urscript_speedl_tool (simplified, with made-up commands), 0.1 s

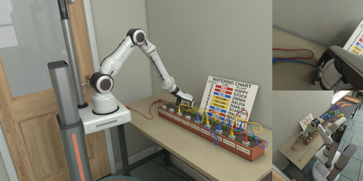R 304 758 1595, 0 100 -1, 99 0 12, 6, tips 25 47 155, 25 87 157, 9 61 105, -14 57 94, -30 56 83. Base. Camera 1558, -3 33 94, 100 10 0

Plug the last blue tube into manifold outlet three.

speedl(in_tool([0.001, -0.001, 0.009, 0.00, 0.00, 0.00]), a=5)
rq_move(244)
set_thumb([0.000, 0.000, 0.000])
set_index([0.000, 0.000, 0.000])
set_middle([0.000, 0.000, 0.000])
set_ring([0.000, 0.000, 0.000])
set_little([0.000, 0.000, 0.000])
set_base([0.000, 0.000, 0.00])
